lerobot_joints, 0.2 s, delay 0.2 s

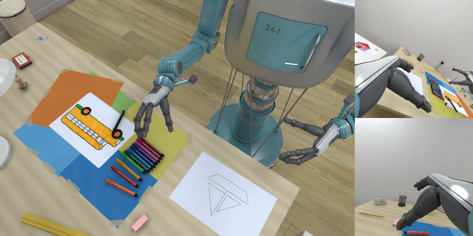R joints 0 6 9 119 30 -30 13, 532 -258 222, 72 39 -57, 69 -38 62, 96, tips 15 -12 123, 21 106 124, 4 106 125. L joints -8 30 -12 125 63 -33 48, 398 96 200, 9 -97 -24, -99 -12 11, 96, tips 15 12 123, 21 -106 124, 4 -106 125. Torso joints 321. Camera 850 -40 875, -49 -23 -84, -40 92 -2
{"right_j1.pos": -0.2, "right_j2.pos": 6.1, "right_j3.pos": 9.4, "right_j4.pos": 118.8, "right_j5.pos": 29.5, "right_j6.pos": -29.7, "right_j7.pos": 12.9, "right_grip.pos": 100, "right_thumb_x.pos": 15.1, "right_thumb_y.pos": -12.0, "right_thumb_z.pos": 123.1, "right_index_x.pos": 21.2, "right_index_y.pos": 105.7, "right_index_z.pos": 124.2, "right_middle_x.pos": 4.1, "right_middle_y.pos": 106.3, "right_middle_z.pos": 125.3, "left_j1.pos": -8.4, "left_j2.pos": 30.3, "left_j3.pos": -12.0, "left_j4.pos": 124.8, "left_j5.pos": 63.5, "left_j6.pos": -32.5, "left_j7.pos": 48.1, "left_grip.pos": 100, "left_thumb_x.pos": 15.2, "left_thumb_y.pos": 11.9, "left_thumb_z.pos": 123.1, "left_index_x.pos": 21.2, "left_index_y.pos": -105.6, "left_index_z.pos": 124.3, "left_middle_x.pos": 4.1, "left_middle_y.pos": -106.1, "left_middle_z.pos": 125.3, "t1.pos": 321.1}

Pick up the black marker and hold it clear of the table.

{"right_j1.pos": -2.7, "right_j2.pos": 4.0, "right_j3.pos": 11.4, "right_j4.pos": 122.4, "right_j5.pos": 16.2, "right_j6.pos": -34.5, "right_j7.pos": 21.4, "right_grip.pos": 79, "right_thumb_x.pos": 15.2, "right_thumb_y.pos": 1.8, "right_thumb_z.pos": 123.9, "right_index_x.pos": 21.1, "right_index_y.pos": 90.1, "right_index_z.pos": 125.3, "right_middle_x.pos": 4.1, "right_middle_y.pos": 91.1, "right_middle_z.pos": 125.3, "left_j1.pos": -6.7, "left_j2.pos": 23.2, "left_j3.pos": -11.3, "left_j4.pos": 124.8, "left_j5.pos": 51.4, "left_j6.pos": -39.8, "left_j7.pos": 58.2, "left_grip.pos": 80, "left_thumb_x.pos": 15.3, "left_thumb_y.pos": -1.9, "left_thumb_z.pos": 124.0, "left_index_x.pos": 21.1, "left_index_y.pos": -90.1, "left_index_z.pos": 125.3, "left_middle_x.pos": 4.1, "left_middle_y.pos": -90.9, "left_middle_z.pos": 125.3, "t1.pos": 321.0}
